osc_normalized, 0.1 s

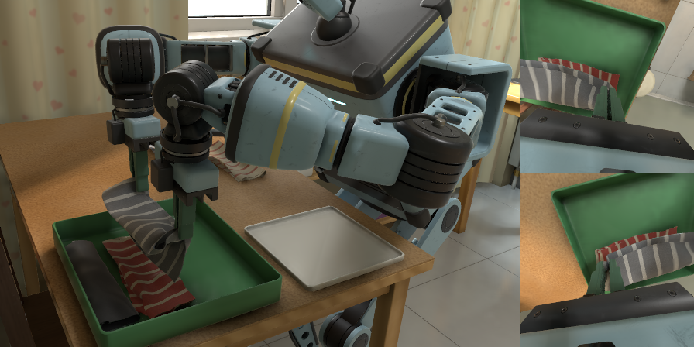R 569 -20 125, 1 9 -100, 11 99 9, 10. L 587 159 126, -1 -8 -100, 10 99 -8, 3. Base. Camera 921 740 506, -58 -71 -40, -79 61 5

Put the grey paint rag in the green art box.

[-0.004, 0.001, -0.023, 0.000, 0.000, 0.000, 0.92, -0.008, -0.001, -0.023, 0.000, 0.000, -0.006, 0.93, 0.000, 0.000, 0.000]
